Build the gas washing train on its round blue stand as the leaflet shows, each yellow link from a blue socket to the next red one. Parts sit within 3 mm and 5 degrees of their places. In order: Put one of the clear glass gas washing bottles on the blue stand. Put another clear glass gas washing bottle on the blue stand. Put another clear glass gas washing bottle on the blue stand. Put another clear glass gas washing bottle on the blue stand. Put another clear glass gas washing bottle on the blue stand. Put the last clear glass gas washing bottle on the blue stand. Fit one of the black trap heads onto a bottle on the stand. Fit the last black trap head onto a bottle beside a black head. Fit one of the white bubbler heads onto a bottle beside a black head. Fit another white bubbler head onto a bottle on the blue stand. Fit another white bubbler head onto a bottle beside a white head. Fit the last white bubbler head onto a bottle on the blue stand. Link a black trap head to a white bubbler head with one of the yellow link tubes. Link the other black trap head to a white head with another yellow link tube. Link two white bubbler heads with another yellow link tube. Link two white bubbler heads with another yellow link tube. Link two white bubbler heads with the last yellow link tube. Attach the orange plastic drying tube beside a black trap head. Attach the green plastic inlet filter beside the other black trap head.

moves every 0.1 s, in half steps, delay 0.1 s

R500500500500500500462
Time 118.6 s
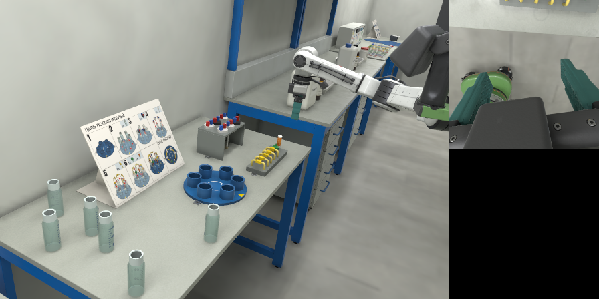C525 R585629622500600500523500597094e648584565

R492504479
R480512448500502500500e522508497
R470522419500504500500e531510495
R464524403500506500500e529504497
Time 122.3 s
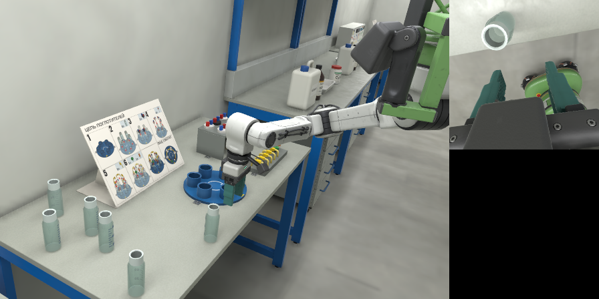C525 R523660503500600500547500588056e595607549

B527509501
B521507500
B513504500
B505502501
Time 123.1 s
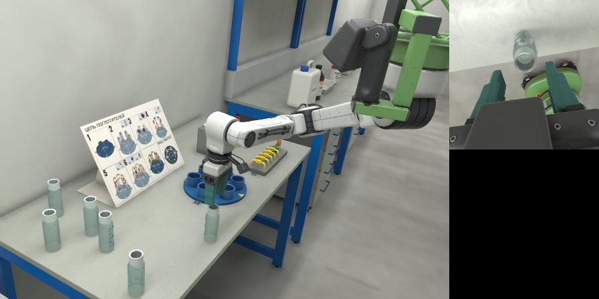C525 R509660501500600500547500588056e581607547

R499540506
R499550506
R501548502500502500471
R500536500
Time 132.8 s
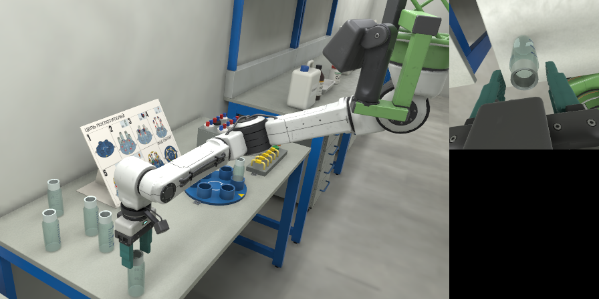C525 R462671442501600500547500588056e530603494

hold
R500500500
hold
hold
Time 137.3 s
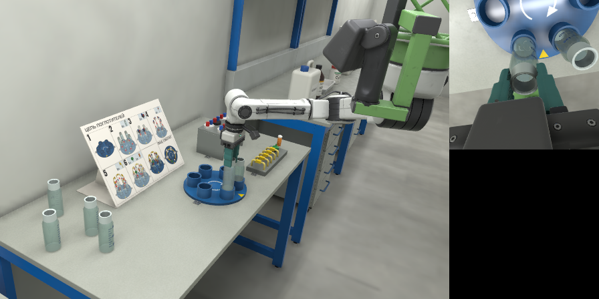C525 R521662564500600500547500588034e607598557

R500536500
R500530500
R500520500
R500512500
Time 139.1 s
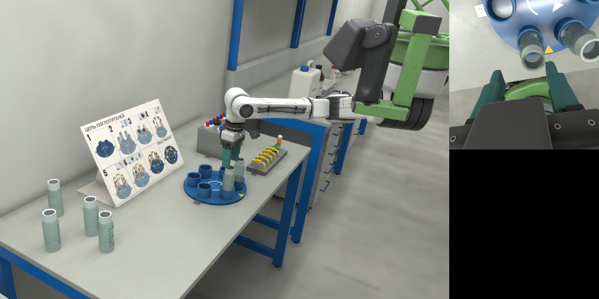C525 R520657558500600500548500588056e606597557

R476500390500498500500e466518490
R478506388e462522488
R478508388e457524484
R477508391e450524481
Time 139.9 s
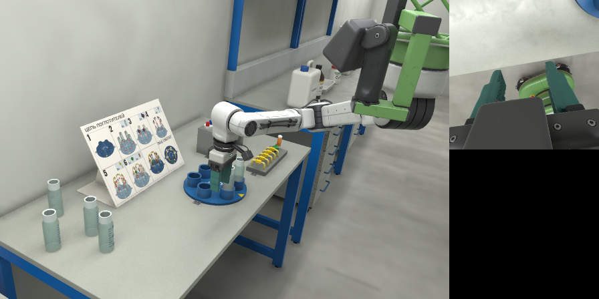C525 R512657516500600500547500588056e588605551

R477508391e435522463
R479506393e432520459
R481506406e441516461
R484506425e453512467
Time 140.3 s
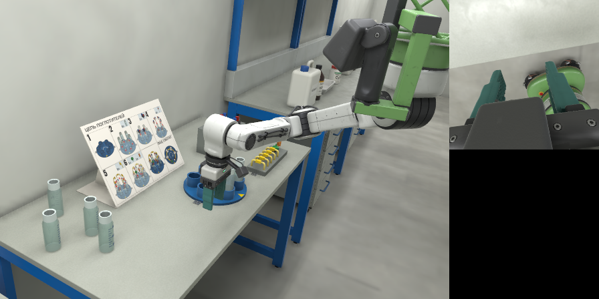C525 R508659494500600500547500588056e574609543

R492502457
hold
hold
R500500500
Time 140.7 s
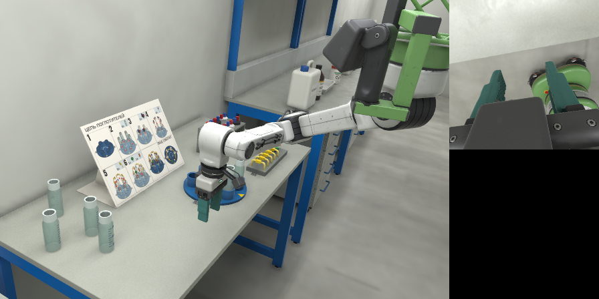C525 R505660481500600500547500588056e568611539

R500500500
B501500500
B504501500
B509502500
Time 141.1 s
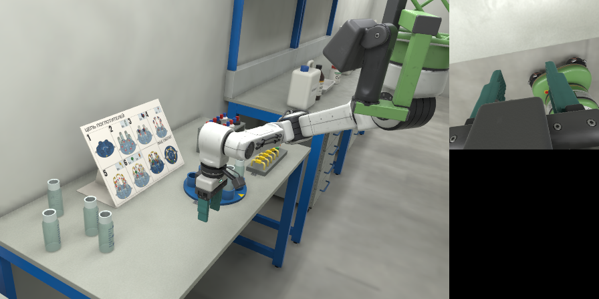C525 R505660481500600500547500588056e568611539

B514503500
B518505500
B522506500
B526506499
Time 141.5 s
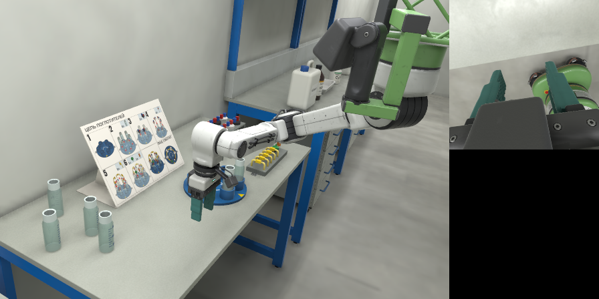C525 R499660481500600500547500588056e562611539

B530507499
B533508500
B535509500
B537509500
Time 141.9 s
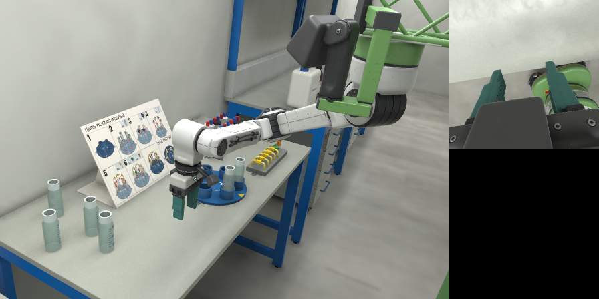C525 R486660481500600500547500588056e549611539

B538509500
B539509500
B540509499
B540510499
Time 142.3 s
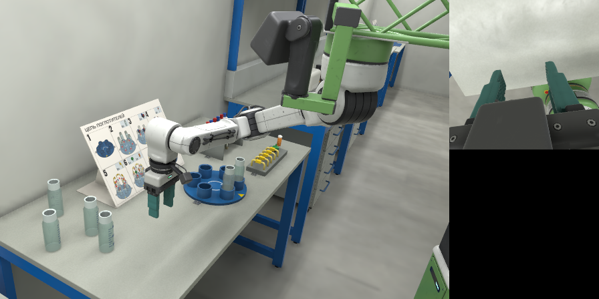C525 R469660481500600500547500588056e532611538

B538510500
B537509500
B535508500
B532507500
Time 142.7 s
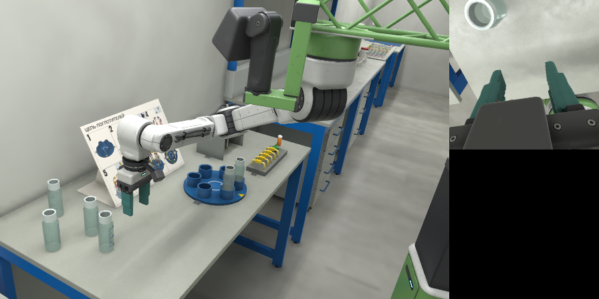C525 R452660481500600500547500588056e515611538

B529507500
B526507499
B522506499
B518504500
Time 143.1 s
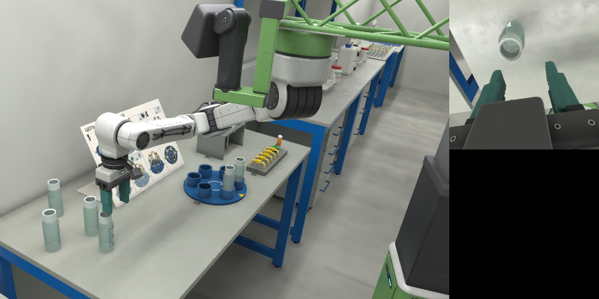C525 R438660481500600500547500588056e502611538

B513503500
B509502500
hold
hold
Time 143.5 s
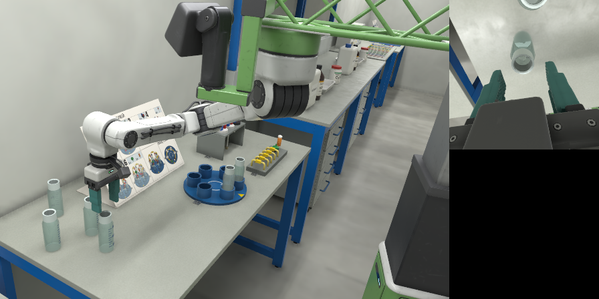C525 R432660481500600500547500588056e495611539

hold
hold
hold
hold
R502520499
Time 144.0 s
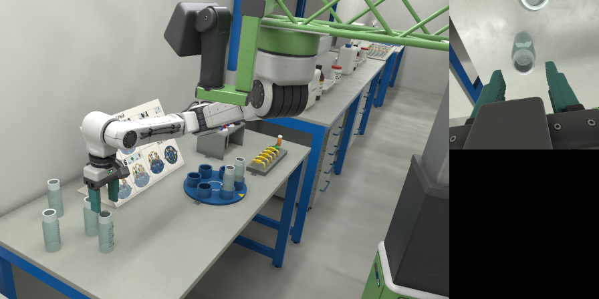C525 R432660481500600500547500588056e495611539

R500540497
R500550497
R502546499500500500472
R501534502
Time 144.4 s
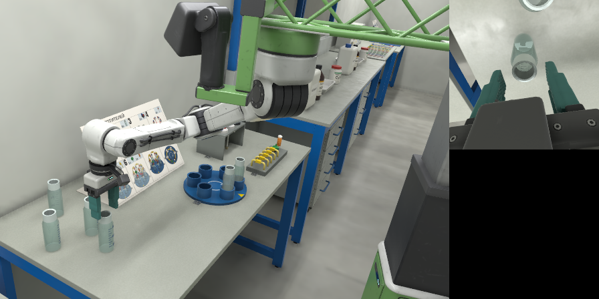C525 R432667481500600500547500588056e496614537

R500522500
R500510500
hold
hold
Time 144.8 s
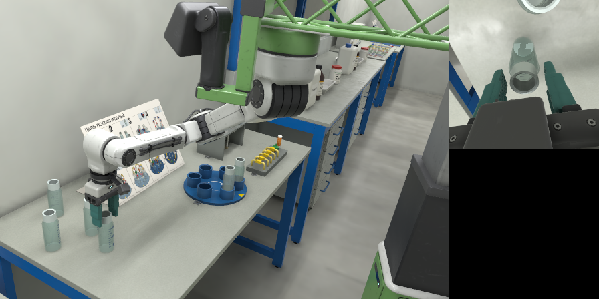C525 R432672481500600500547500588052e498616536

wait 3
R500500500500500500493
R500500500500500500504
hold
hold
R507470507e503484515
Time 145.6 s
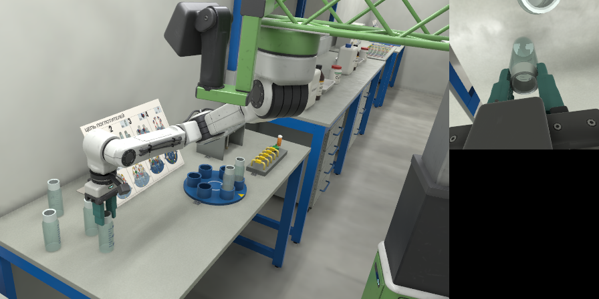C525 R432672481500600500547500588034e498616536

R517442520e512474528
R538438547e542472542
R559454571e576478549
R574470585500500500500e600482552
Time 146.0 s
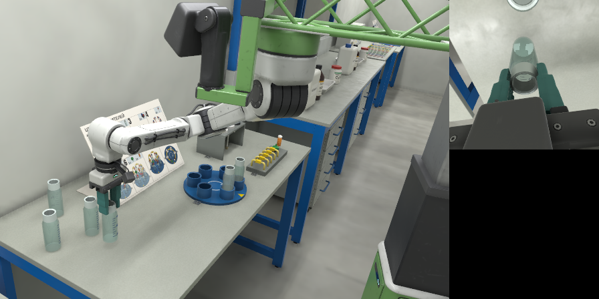C525 R435665484500600500547500588034e501612541

R577480588e608482546
R577486588e611480539
R576488591e612476531
R578490590e614474523
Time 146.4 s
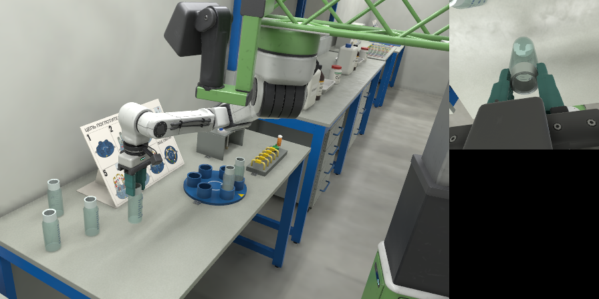C525 R451659503499600500547500588034e523608551

R578488590e614470516
R578488590e611470508
R576488591e609468502
R575488589e604466495
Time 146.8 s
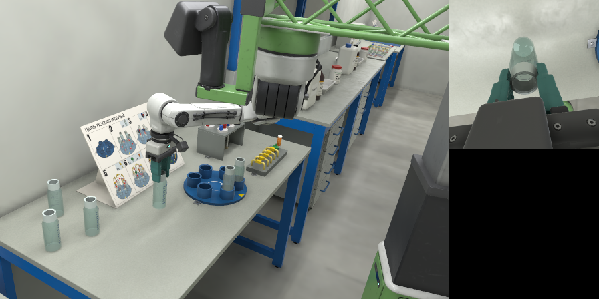C525 R465657520499600500547500588034e547603555

R577488588e600464489
R578488590e596464484
R576490591
R576492591
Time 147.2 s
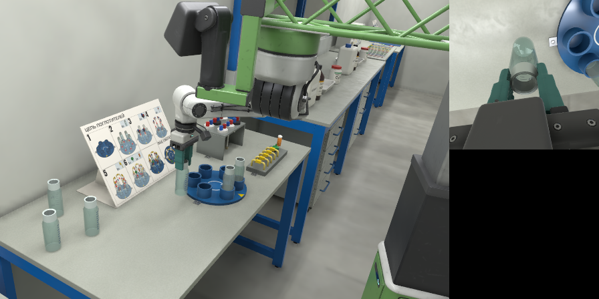C525 R482654541499600500547500588034e568596553

R574498588
R563510573
R546522555
R526518530
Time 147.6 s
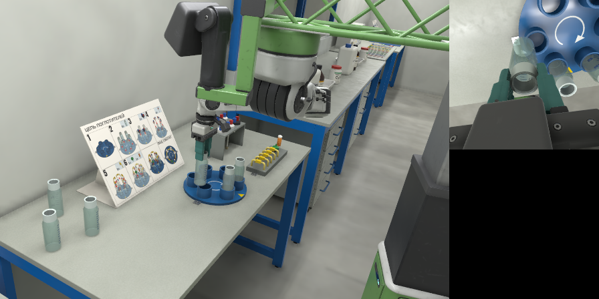C525 R497654559499600500547500588034e582591548

hold
hold
hold
hold
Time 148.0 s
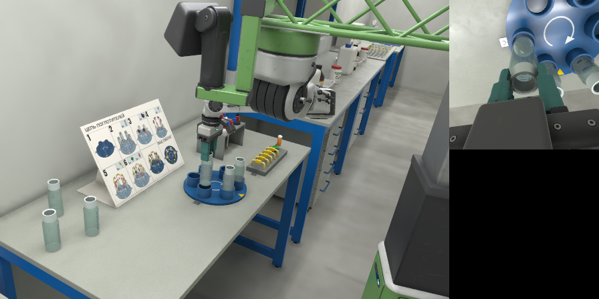C525 R500657563500600500547500588034e585591546

R500506500
R500512503
R498520501
R500526500
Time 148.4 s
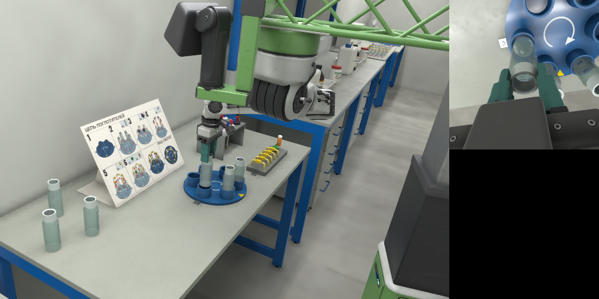C525 R500659563500600500547500588034e584592546

R499534498
R500540500e495516496
R500536500
R500528500
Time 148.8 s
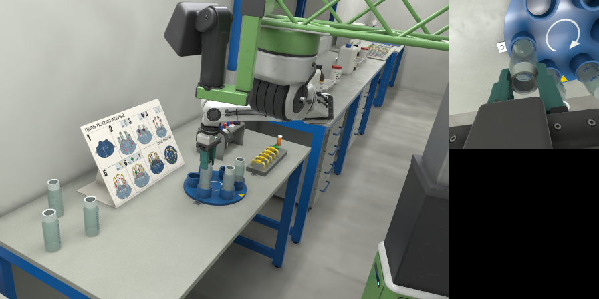C525 R500665563500600500547500588034e584596545

R500518500
R500512500
R500506500
hold
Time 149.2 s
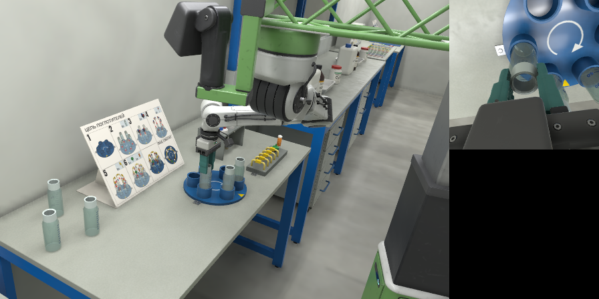C525 R500670563500600500547500588034e583598545

hold
R502502499500500500518
R502500499
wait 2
R500496500
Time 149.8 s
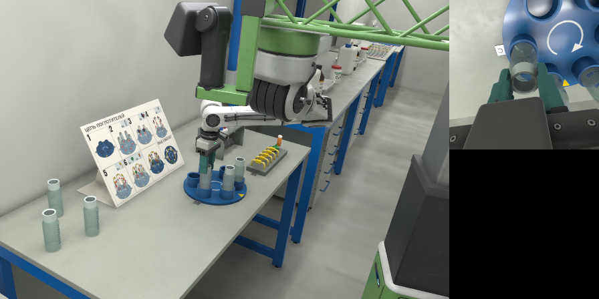C525 R500670563500600500547500588034e583598545

R500488500500500500509
R500466500
R495446496
R475440481
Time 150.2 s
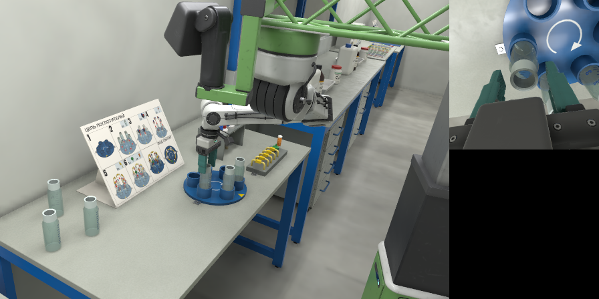C525 R500667563500600500547500588056e584596545

R449448462
R428466446e441496534
R416484437e424506534
R413496432
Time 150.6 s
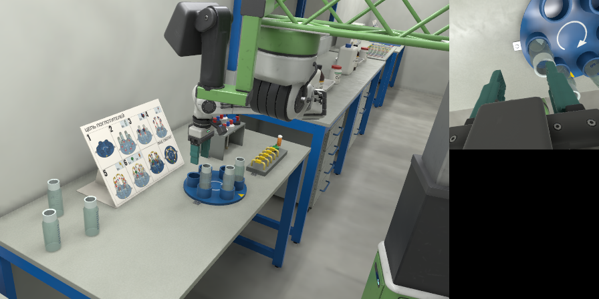C525 R491656556500600501547500588056e577593550

R411500433
R411504433
R411504433
R411504433
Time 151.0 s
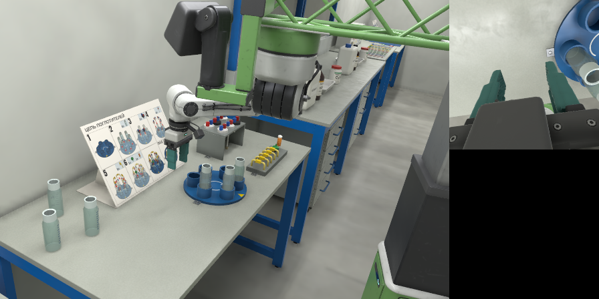C525 R473656542500600500547500588056e558597555

R411502433e394514506
R411502433e395512500
R414504433e395512493
R411504433e395512486
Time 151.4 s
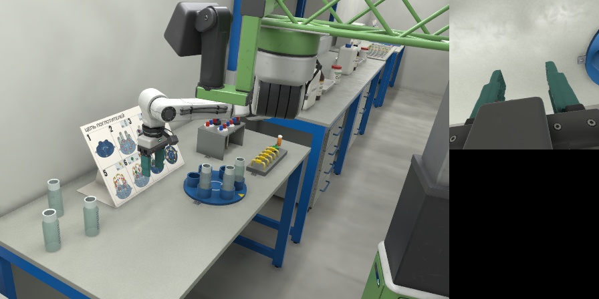C525 R457657530500600500547499588056e536601556

R411502433e395508479
R411502433e397506472
R411504433e399504468
R411508433e402504461
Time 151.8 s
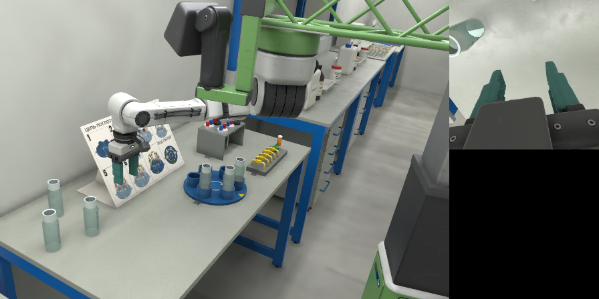C525 R439658515501600500547499588056e513603551

R415512435e408504457
R430522446e428504460
R449530462
R475522481
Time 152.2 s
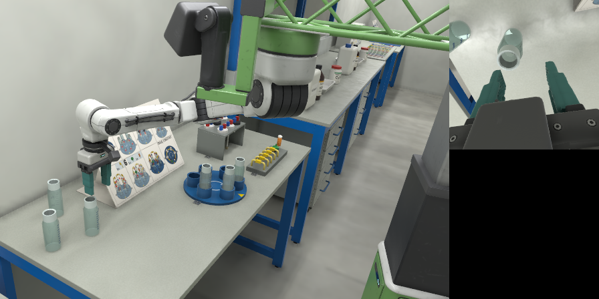C525 R420661500501600500547499588056e494603542

R493508493
R500500500
hold
hold
R500526500
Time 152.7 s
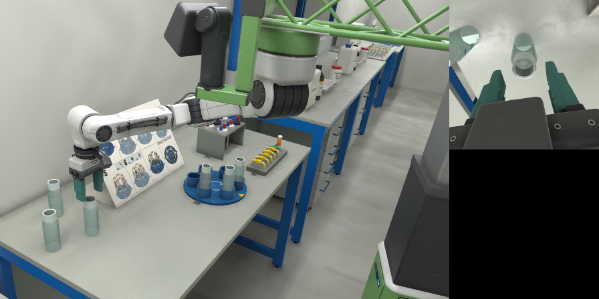C525 R416664498500600500547500588056e491604540

R500550500500500500471
R502546499
R500524500
R500510500
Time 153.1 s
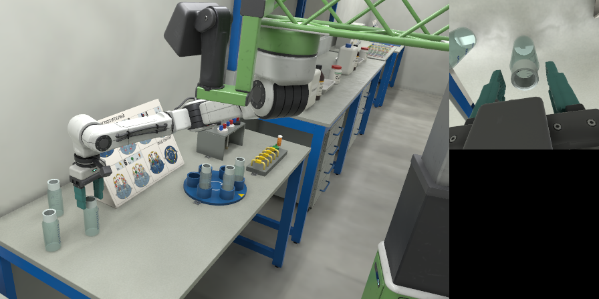C525 R416671498500600500547500588056e492608538

hold
hold
hold
hold
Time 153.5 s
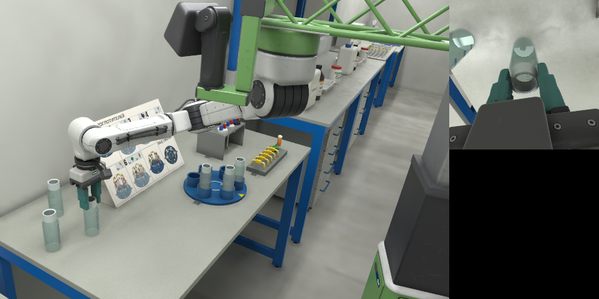C525 R416672498500600500547500588035e492609538

hold
hold
R505464507
R514432517e511468526
R535426544e537464542
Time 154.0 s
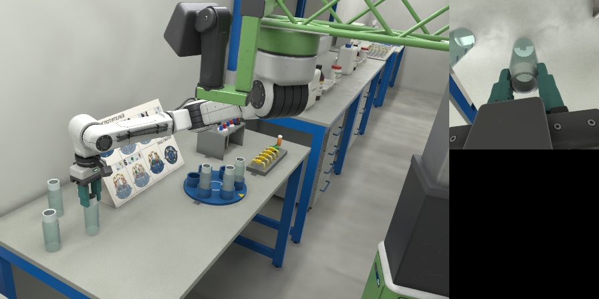C525 R416670498500600500547500588034e492608538

R557444567e564474550
R571464584e586484549
R575480589e594488544
R576490591e598488539
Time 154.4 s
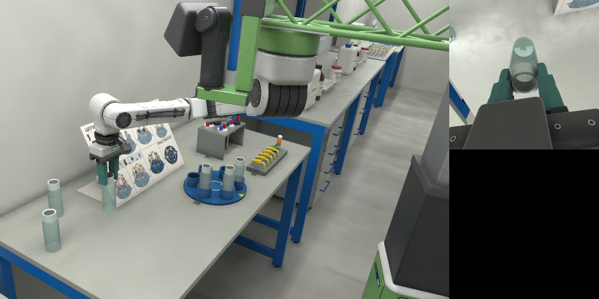C525 R428657513500600500547500588034e504602548

R577492592e598490531
R577492592e598490524
R576494591e596488518
R576494591e594482515
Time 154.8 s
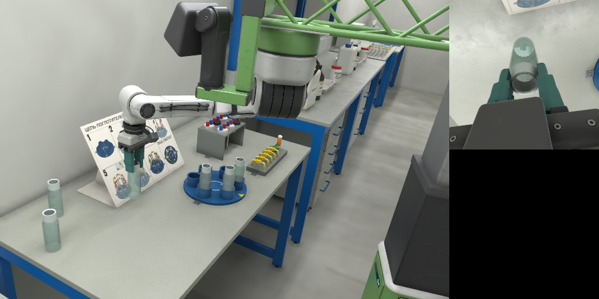C525 R444656532500600500547500588034e524600555

R576494591e590480510
R576492591e587480505
R576494591e583482500
R576494591e577482498
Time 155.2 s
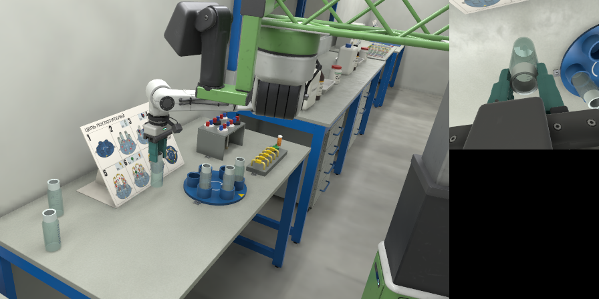C525 R460655551500600500547500588034e543597557

R576492594e570480495
R577492592e566480493
R576492591e562480491
R576494591500500500500e552482490
